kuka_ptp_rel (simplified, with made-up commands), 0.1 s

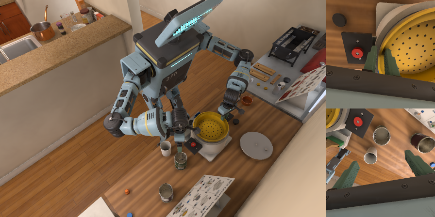R joints 97 61 -69 111 89 -103 5, 440 -320 310, 0 0 -100, 71 -71 0, 100. L joints 97 19 -89 92 81 -86 64, 474 44 188, -1 -3 -100, -15 -99 3, 17. Torso joints 474. Base. Camera 782 -664 1209, -49 37 -79, 67 74 -7

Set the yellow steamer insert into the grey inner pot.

L: PTP_REL {A1 0.51, A2 0.10, A3 0.45, A4 0.27, A5 0.50, A6 -0.62, A7 0.08}
